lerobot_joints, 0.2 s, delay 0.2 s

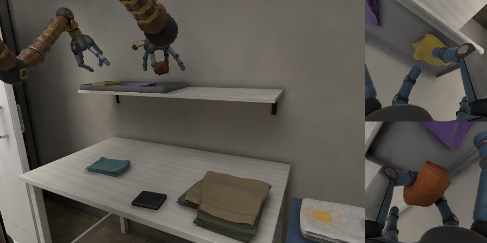R joints -3 60 -41 65 23 -96 41, 895 66 497, 37 -1 -93, 93 -1 37, 24, tips 0 -24 176, 116 0 177, 0 20 175, -116 0 177. L joints 38 41 -22 95 30 -106 -17, 805 454 515, 45 -12 -89, -85 23 -46, 40, tips 0 30 179, 146 0 157, 0 -30 179, -146 0 157. Torso joints 645. Base. Camera -216 -629 545, 85 45 -25, 46 -89 -3
{"right_j1.pos": -3.4, "right_j2.pos": 60.1, "right_j3.pos": -41.4, "right_j4.pos": 65.2, "right_j5.pos": 23.0, "right_j6.pos": -96.2, "right_j7.pos": 40.9, "right_grip.pos": 12, "right_thumb_x.pos": 0.0, "right_thumb_y.pos": -23.6, "right_thumb_z.pos": 176.3, "right_index_x.pos": 115.6, "right_index_y.pos": 0.2, "right_index_z.pos": 176.9, "right_middle_x.pos": 0.0, "right_middle_y.pos": 20.0, "right_middle_z.pos": 175.3, "right_ring_x.pos": -116.0, "right_ring_y.pos": -0.2, "right_ring_z.pos": 176.9, "left_j1.pos": 38.2, "left_j2.pos": 41.1, "left_j3.pos": -22.3, "left_j4.pos": 95.2, "left_j5.pos": 30.4, "left_j6.pos": -105.9, "left_j7.pos": -17.5, "left_grip.pos": 21, "left_thumb_x.pos": 0.0, "left_thumb_y.pos": 30.2, "left_thumb_z.pos": 179.2, "left_index_x.pos": 146.0, "left_index_y.pos": 0.0, "left_index_z.pos": 157.2, "left_middle_x.pos": -0.2, "left_middle_y.pos": -29.6, "left_middle_z.pos": 179.1, "left_ring_x.pos": -146.2, "left_ring_y.pos": 0.0, "left_ring_z.pos": 157.4, "t1.pos": 645.1, "forward.pos": 0.0, "left.pos": 0.0, "turn_left.pos": 0.0}

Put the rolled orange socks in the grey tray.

{"right_j1.pos": -4.8, "right_j2.pos": 62.1, "right_j3.pos": -40.6, "right_j4.pos": 58.5, "right_j5.pos": 23.9, "right_j6.pos": -93.1, "right_j7.pos": 38.8, "right_grip.pos": 11, "right_thumb_x.pos": 0.0, "right_thumb_y.pos": -22.8, "right_thumb_z.pos": 176.0, "right_index_x.pos": 115.5, "right_index_y.pos": 0.2, "right_index_z.pos": 177.2, "right_middle_x.pos": -0.3, "right_middle_y.pos": 18.4, "right_middle_z.pos": 174.6, "right_ring_x.pos": -115.6, "right_ring_y.pos": -0.2, "right_ring_z.pos": 177.0, "left_j1.pos": 38.2, "left_j2.pos": 41.1, "left_j3.pos": -22.3, "left_j4.pos": 95.3, "left_j5.pos": 30.5, "left_j6.pos": -106.0, "left_j7.pos": -17.5, "left_grip.pos": 21, "left_thumb_x.pos": 0.0, "left_thumb_y.pos": 30.7, "left_thumb_z.pos": 178.7, "left_index_x.pos": 146.0, "left_index_y.pos": 0.0, "left_index_z.pos": 157.3, "left_middle_x.pos": -0.2, "left_middle_y.pos": -29.5, "left_middle_z.pos": 179.2, "left_ring_x.pos": -146.4, "left_ring_y.pos": 0.0, "left_ring_z.pos": 157.4, "t1.pos": 645.1, "forward.pos": 0.1, "left.pos": -0.2, "turn_left.pos": 0.0}
